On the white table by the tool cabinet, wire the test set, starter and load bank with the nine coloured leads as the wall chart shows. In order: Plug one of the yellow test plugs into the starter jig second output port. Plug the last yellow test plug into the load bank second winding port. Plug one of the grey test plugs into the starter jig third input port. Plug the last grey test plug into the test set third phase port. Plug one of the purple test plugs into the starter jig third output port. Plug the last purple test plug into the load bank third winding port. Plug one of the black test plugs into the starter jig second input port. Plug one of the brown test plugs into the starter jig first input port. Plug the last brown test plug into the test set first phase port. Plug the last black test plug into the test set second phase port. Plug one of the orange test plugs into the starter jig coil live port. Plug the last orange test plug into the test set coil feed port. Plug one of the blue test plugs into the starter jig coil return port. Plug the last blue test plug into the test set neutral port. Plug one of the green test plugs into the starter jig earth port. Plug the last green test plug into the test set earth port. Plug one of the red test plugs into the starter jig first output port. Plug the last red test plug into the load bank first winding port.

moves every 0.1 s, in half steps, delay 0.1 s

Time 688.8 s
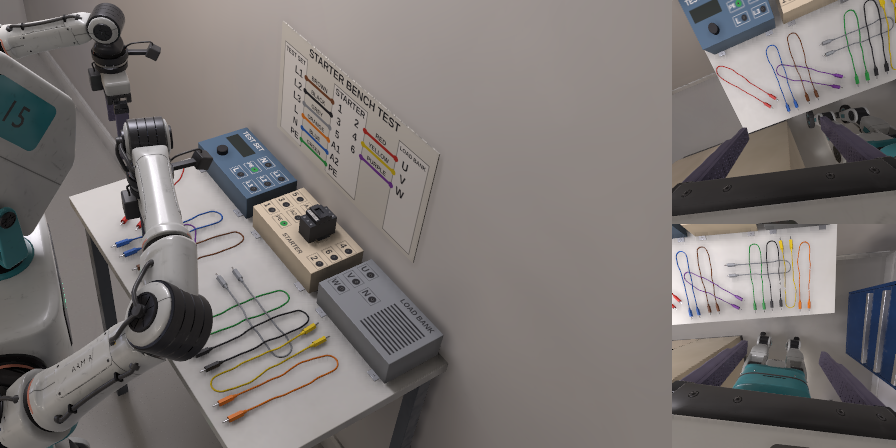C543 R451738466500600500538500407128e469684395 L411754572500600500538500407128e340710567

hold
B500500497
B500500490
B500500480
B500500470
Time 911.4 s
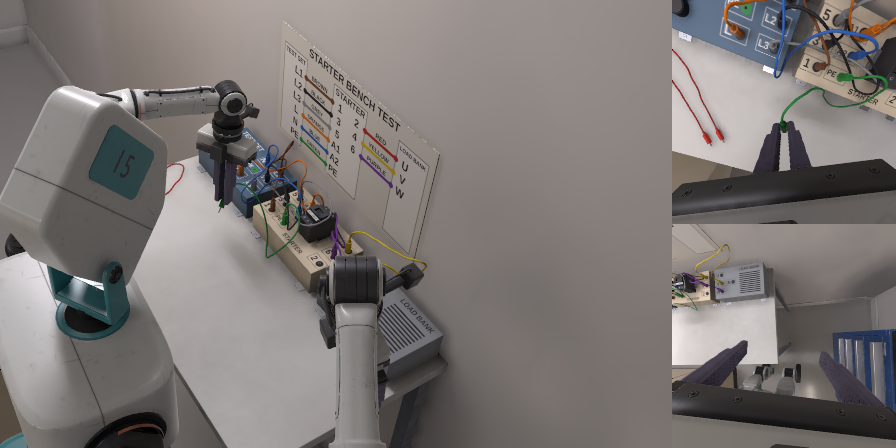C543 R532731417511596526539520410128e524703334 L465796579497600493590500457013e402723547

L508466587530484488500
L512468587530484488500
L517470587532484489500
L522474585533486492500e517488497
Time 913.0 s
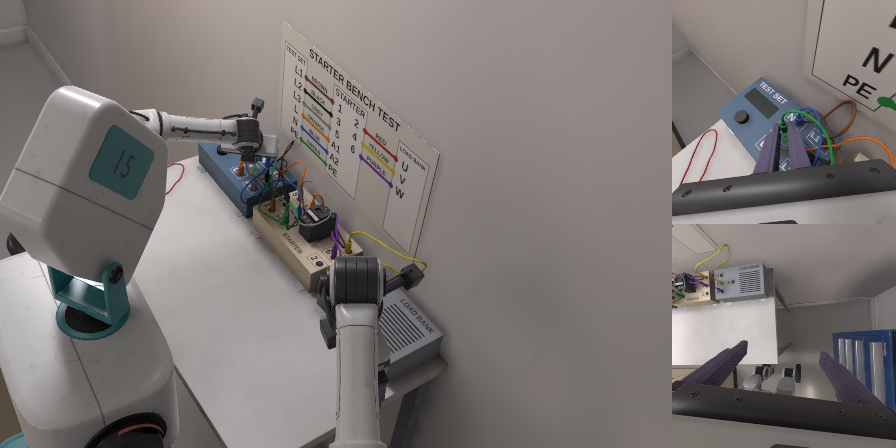C543 R532731416511596526539520410128e524703334 L480803626504575566600500494013e414731547

L501504494
L502502492
L499502493
hold
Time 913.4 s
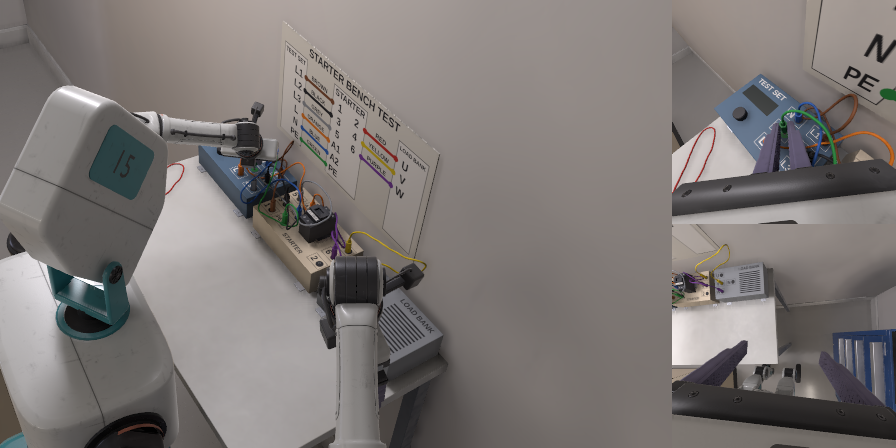C543 R532731416510596526539520410128e524703334 L480804625504575566600500494013e413732547

L498502499
L500504500
L500512500
L500518500
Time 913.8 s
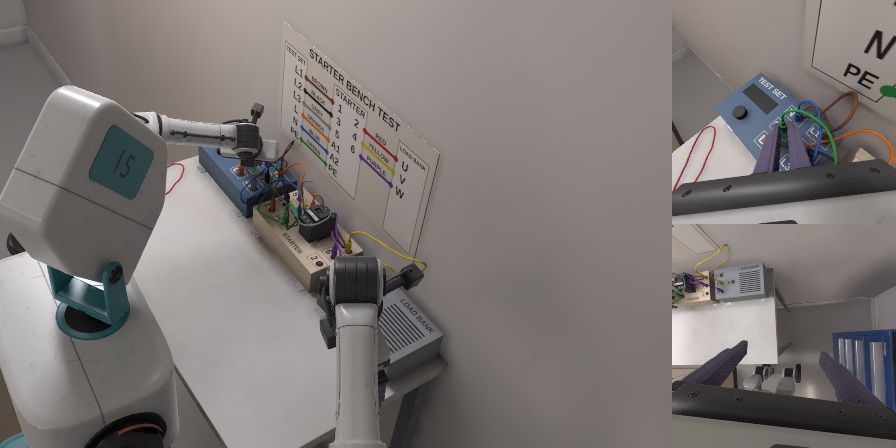C543 R532731416510596526539520410128e524703334 L480805625504575566600500494013e413732547

hold
L498508499
hold
hold
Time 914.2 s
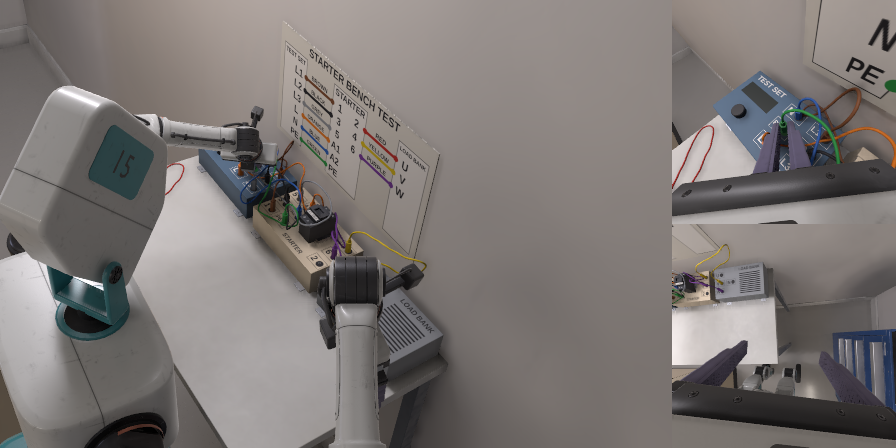C543 R532731416511596526539520410128e524703334 L480806625504575566600500494013e413733547

L498514499497500501500
L498526499495500502500
L496534500
L494542499492500503500
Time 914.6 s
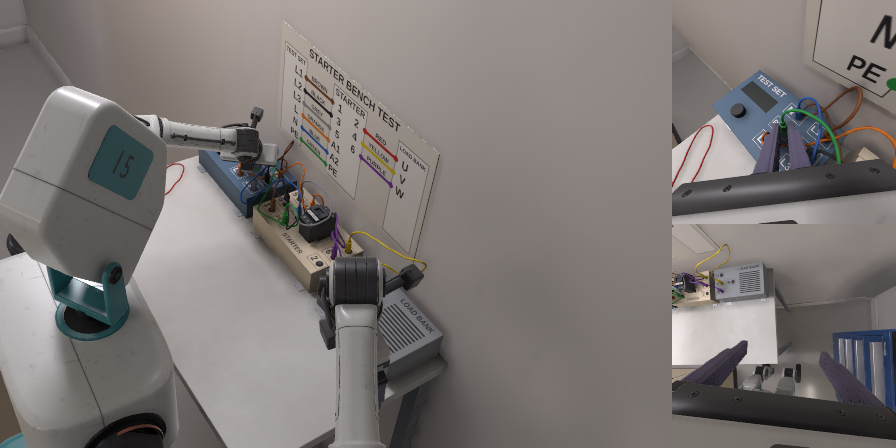C543 R532731416511596526539520410128e524703334 L480807625504575566600500494013e414733547

L495536497
hold
L496524498495500502500
L498514499497500501500
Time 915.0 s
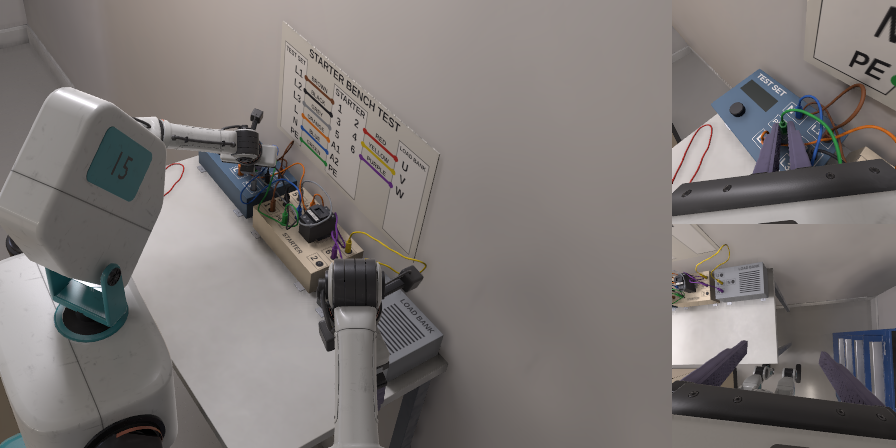C543 R532731416511596526539520410128e524703334 L479808625504575566600500494013e414734547

L501506498
L503500499500500500500
L503498499
hold
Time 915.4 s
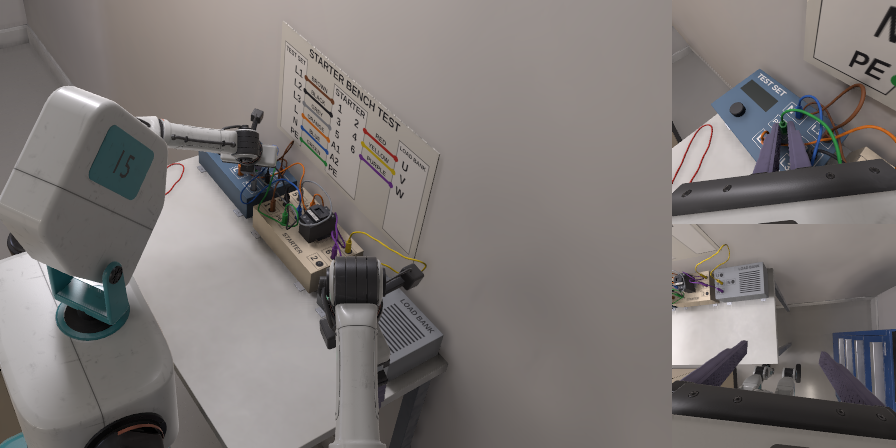C543 R532731417510596526539520410128e524704334 L479808625504575566600500494013e414734548

hold
hold
L503498499501500498510
L503498499501500498506
hold
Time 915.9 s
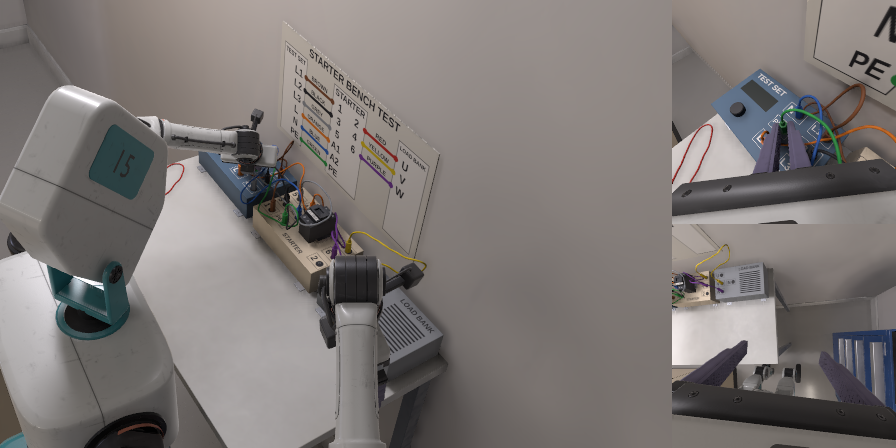C543 R532731417511596526539520410128e524703334 L479808625504575567600500494013e414734547

hold
L498496499497500501500
L496480494493500501500
L494460486488500501500
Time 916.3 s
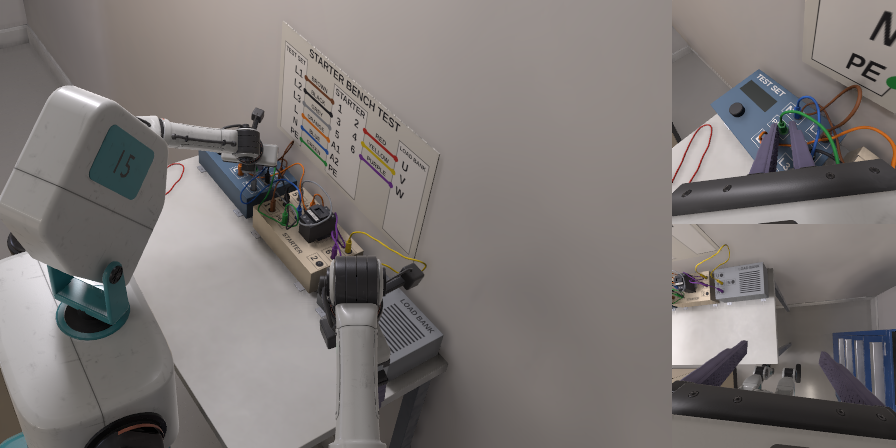C543 R532731417511596526539520410128e524703334 L480807625504575566600500494019e414733547

L484444474479500501500
L471438468472498502500e473468500
L442460469470498503500e453476501
L412490476470498503500e434494502
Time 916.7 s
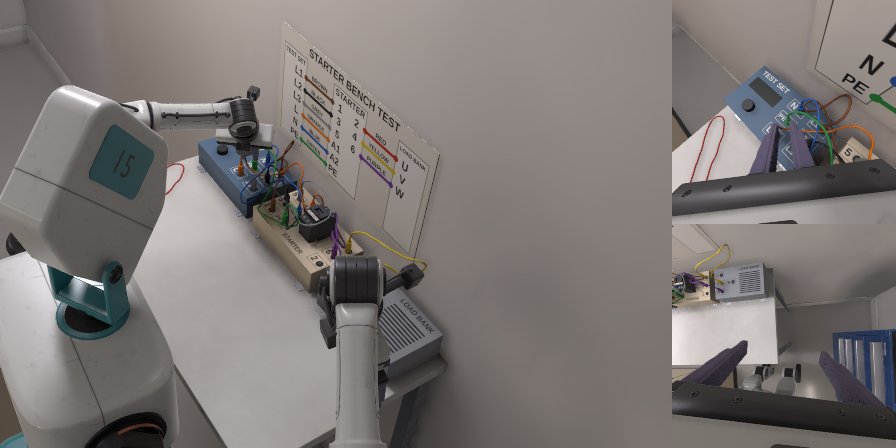C543 R532731416510596526539520410128e524703334 L475795619503585553600499495019e409728548

L398518480470498503500e428504500
L398534480468498502503
L403540474468498502500
L405544470470498503500
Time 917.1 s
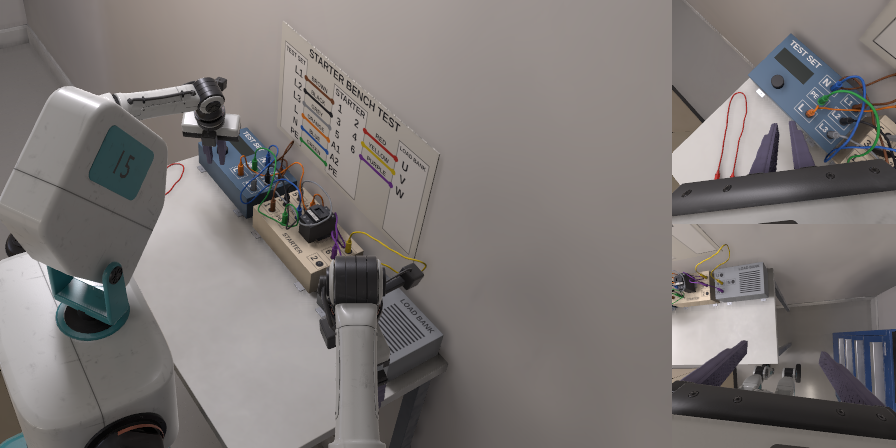C543 R532731417510596526539520410128e524704334 L454800614502595531600500496019e395729548

L408548465470498503500
L409550463470498503500
L410546461469498500500
L410542461469498500500
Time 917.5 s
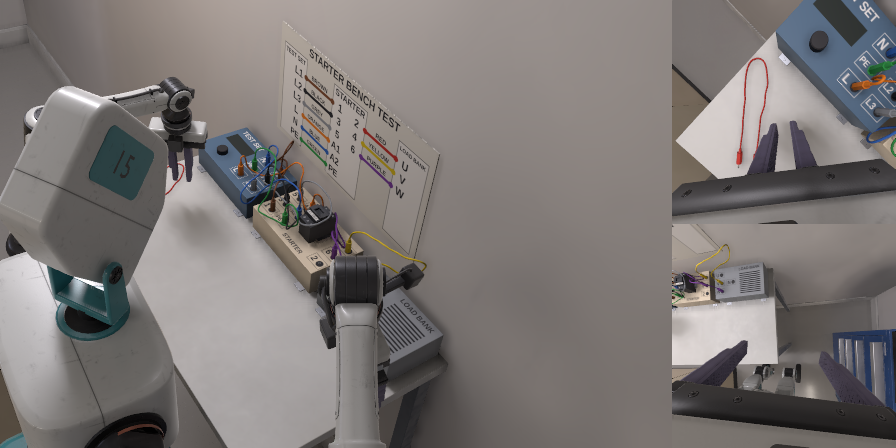C543 R532731417510596526539520410128e524704334 L431811605501600506600499497022e381734546

L419534466470498503500
L433526473470498503500
L454518479475498501500
L469510486482500500500e519498503
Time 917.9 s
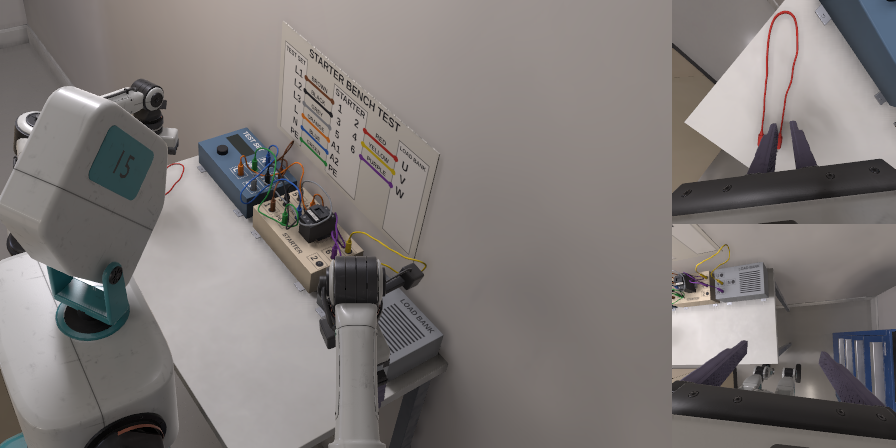C543 R532731417510596526539520410128e524704334 L417817599500599486600500499022e378736545

L484504492490500502500
L495500497497500501500
hold
hold
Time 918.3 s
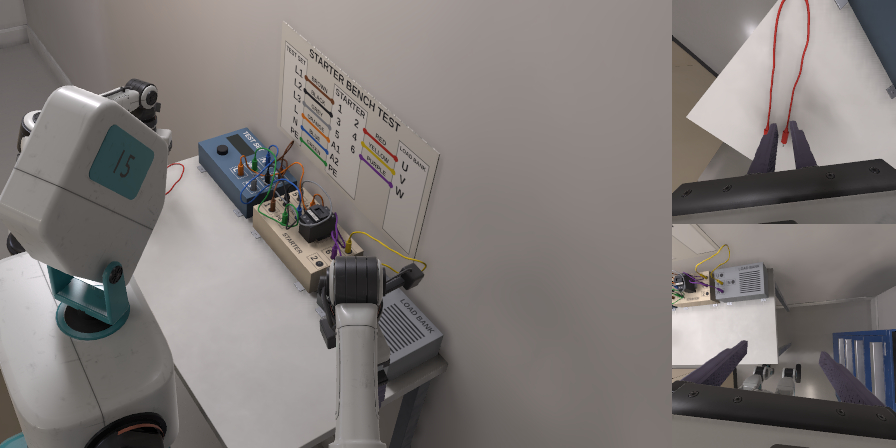C543 R532731417511596526539520410128e524703334 L414817598500598480600500499022e380736546

L499506484491500500500
L499510466484500501500
L497514461481500502500
L497514461479500501500
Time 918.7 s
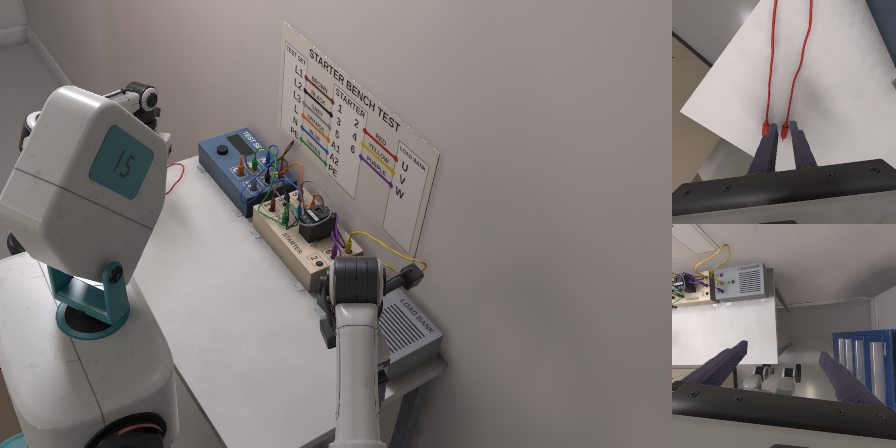C543 R532731417510596526539520410128e524703334 L414819593500596473600500499022e381737546

L498520463479500501500
L498524468482500500500
L500528478482500500500
L499530488482500500500
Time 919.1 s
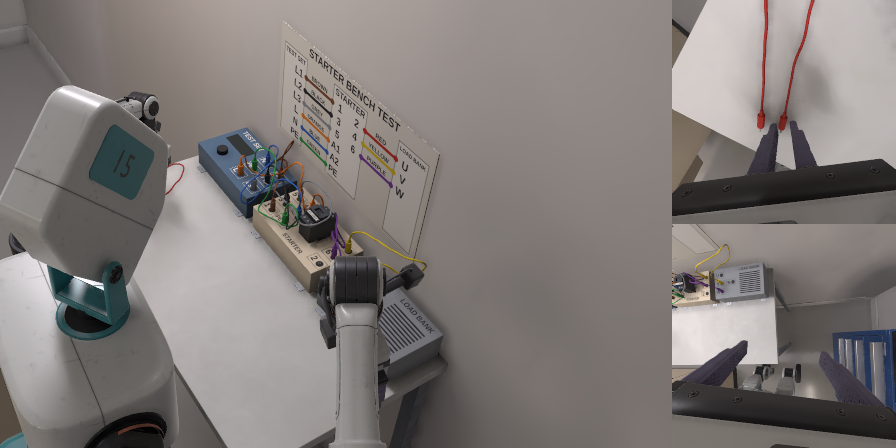C543 R532731417510596526539520410128e524703334 L414823586500591459600500499022e385739547

L502526496487500500500
L501518498493500501500
L500508500
L500502500
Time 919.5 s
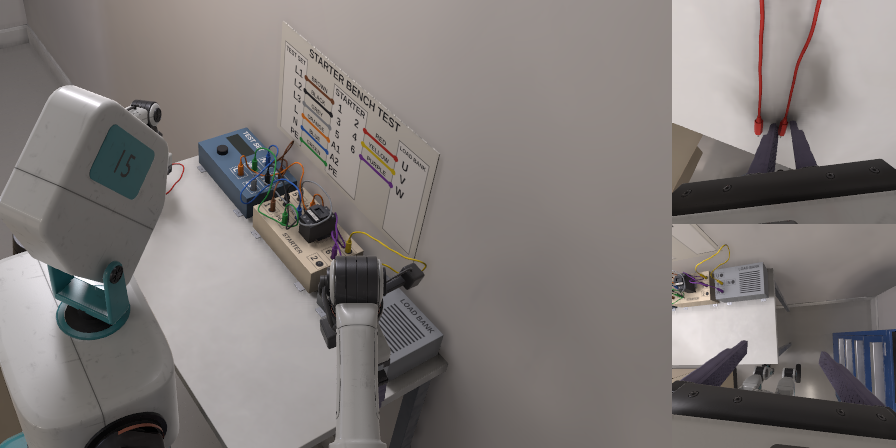C543 R532731417511596526539520410128e524703334 L414828585500587451600500499022e397746548

hold
L500502500500500500478
hold
hold
hold
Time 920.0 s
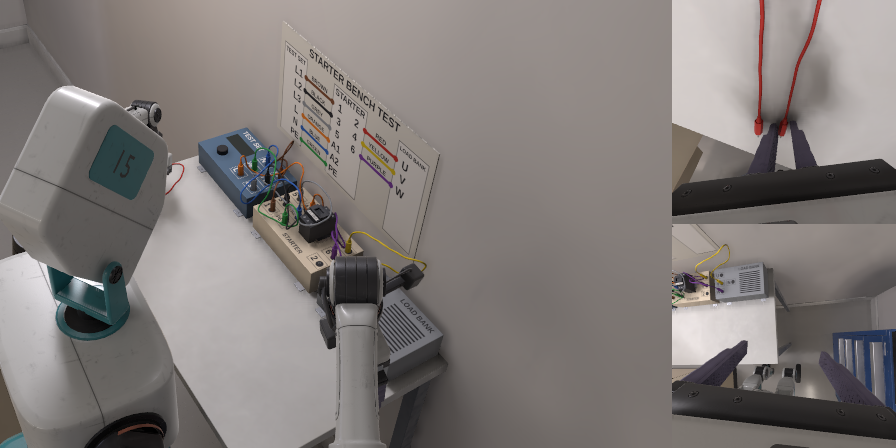C543 R532731416511596526539520410128e524703334 L414828585499588452600500499015e397746548

hold
hold
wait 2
L507484499507504499500
L516466495513510500500
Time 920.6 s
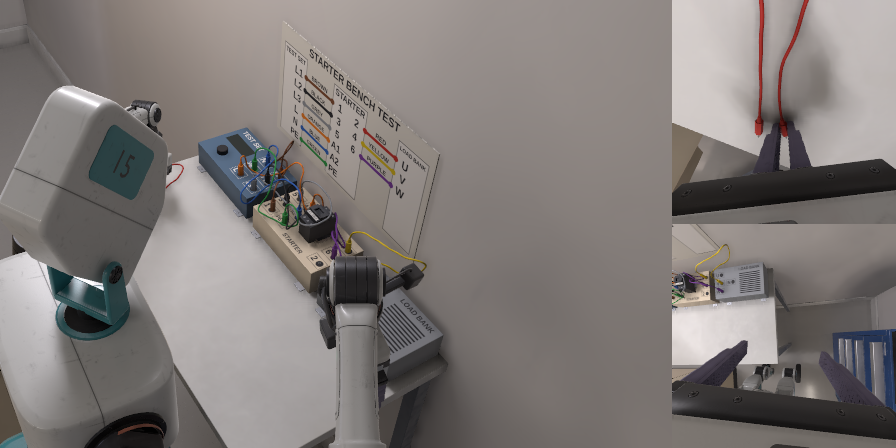C543 R532731416510596526539520410128e524703334 L414828585499588452600500499013e397746548

L535454488521514497500
L554452482526516497500
L575454475530518495500
L590458469530518493500
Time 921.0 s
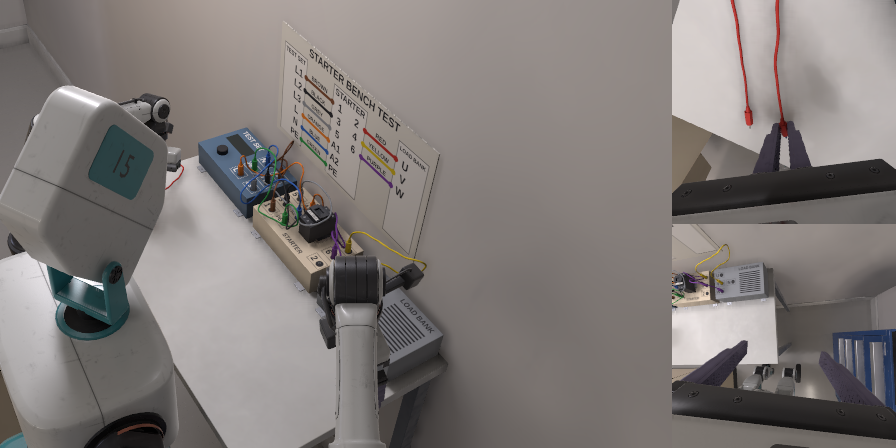C543 R532731416510596526539520410128e524703334 L421820583496594466599500489013e382737546

L593460466530520493500
L594460465530520493500e504484500
L596462465531520491500e514478503
L594462465530520490500e518484505
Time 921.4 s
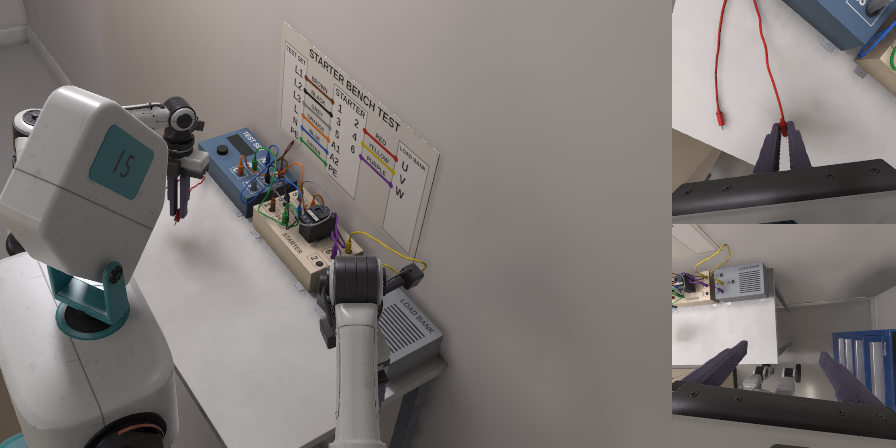C543 R532731417510596525539520410128e524703334 L441811576497599490597500475013e378734545

L591462465530520488500e524486505
L591464465529520488500
L591464465530520486500
L590462463530520486500
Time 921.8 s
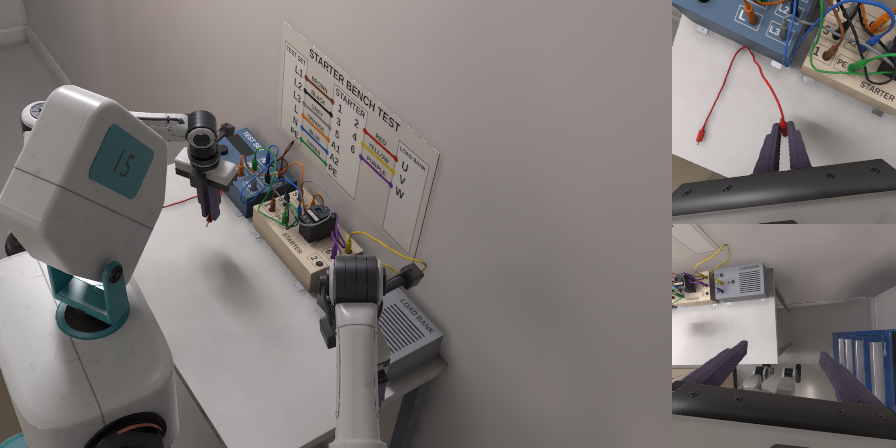C543 R532731417511596525539520410128e524703334 L461802569505599513592500461013e384730546

L590462463529520483500
L590464465527520482500
L590468465527520482500e547476501
L590468465528520480500
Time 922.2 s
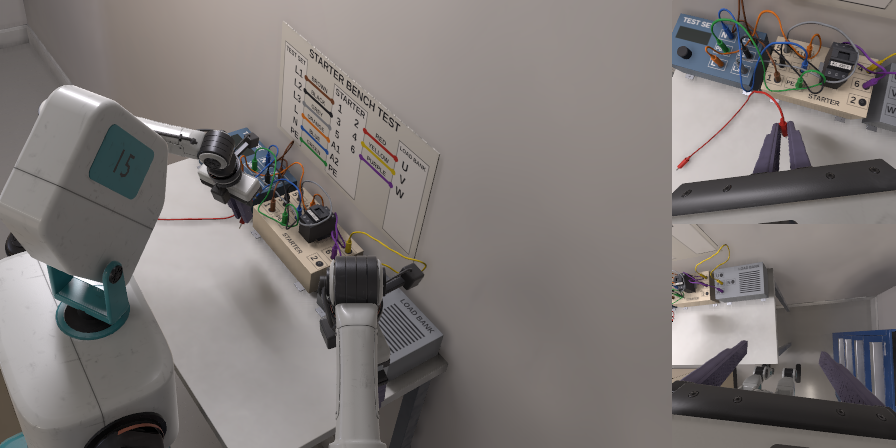C543 R532731416511596525539520410128e524703334 L481794561520592533585500448013e393727548

L589468466526520480500
L589470466524520479500
L588474468525520477500
L590478469525520477500
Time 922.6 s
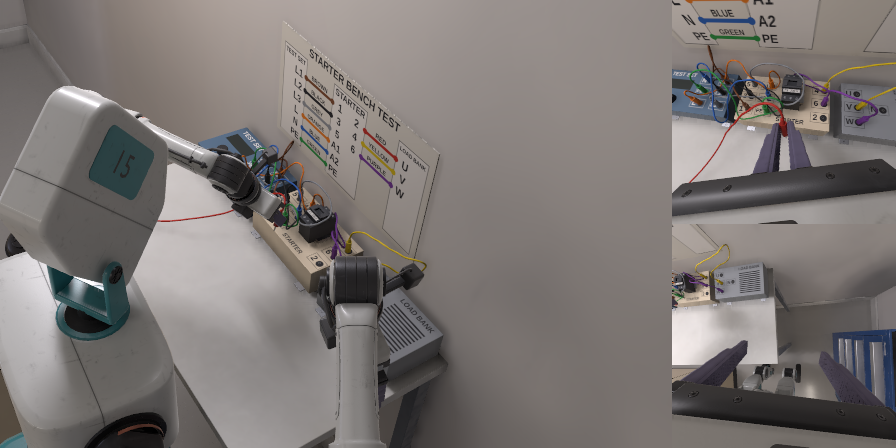C543 R532731416511596525539520410128e524703334 L501787553539580546576500436013e404723547

L590492473523520476500e552504495
L584510480522520475500
L558542487521518477500
L527570491518516478500
